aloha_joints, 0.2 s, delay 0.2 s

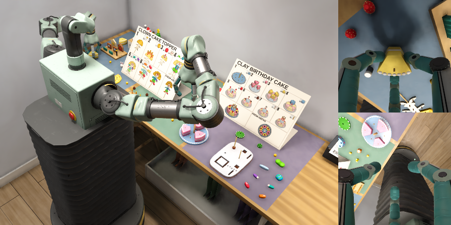R joints 131 68 -98 124 -110 133 7, 331 -329 1111, 0 0 -100, -100 -5 0, 53, tips 0 -35 147, 30 17 147, -30 18 146. L joints 73 68 -84 68 -120 94 -30, 473 578 815, 0 0 -100, 100 -2 0, 36, tips 0 26 147, 23 -13 147, -23 -13 146. Torso joints 330. Base. Camera -529 -994 2018, 54 49 -68, 69 -72 4
[1.275, 1.191, -1.465, 1.184, -2.099, 1.637, -0.522, 0.26, 0.000, 0.026, 0.147, 0.023, -0.013, 0.147, -0.023, -0.013, 0.146, 2.281, 1.181, -1.710, 2.163, -1.916, 2.328, 0.125, 0.38, 0.000, -0.035, 0.147, 0.030, 0.017, 0.147, -0.030, 0.018, 0.146, 0.330, 0.000, 0.000, 0.000]

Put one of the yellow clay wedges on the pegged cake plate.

[1.414, 1.303, -1.502, 1.533, -2.167, 1.791, -0.742, 0.15, 0.000, 0.014, 0.143, 0.009, -0.005, 0.141, -0.010, -0.006, 0.141, 2.281, 1.182, -1.710, 2.164, -1.916, 2.329, 0.125, 0.37, 0.000, -0.035, 0.147, 0.030, 0.017, 0.147, -0.030, 0.018, 0.146, 0.330, 0.000, 0.000, 0.000]
